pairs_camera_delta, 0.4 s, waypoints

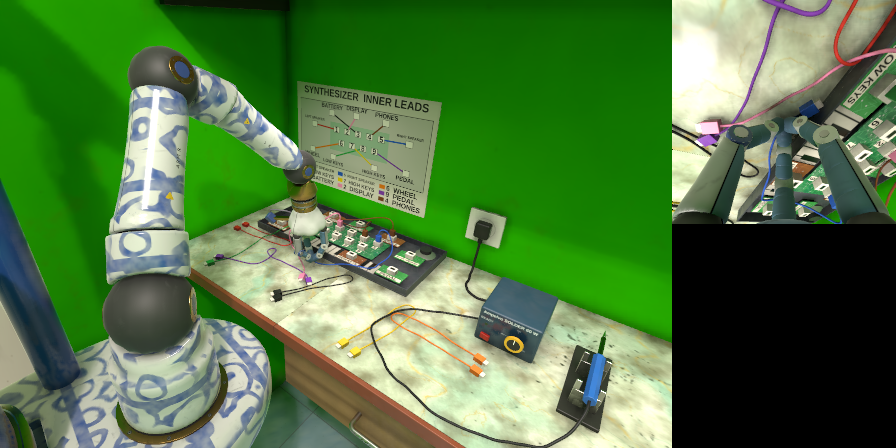R -62 83 966, 7 83 56, 63 -47 61, 0, tips 0 -6 146, 5 3 147, -5 3 147. Base. Camera 1427, 3 -88 -47

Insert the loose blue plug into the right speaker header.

position x=+1 y=+1 z=-2 grip=+22 thumb thumb_x=+0 thumb_y=+19 thumb_z=-12 index index_x=-24 index_y=-14 index_z=-19 middle middle_x=+24 middle_y=-15 middle_z=-20 | base forward=+0 left=+0 turn_left=+0.0
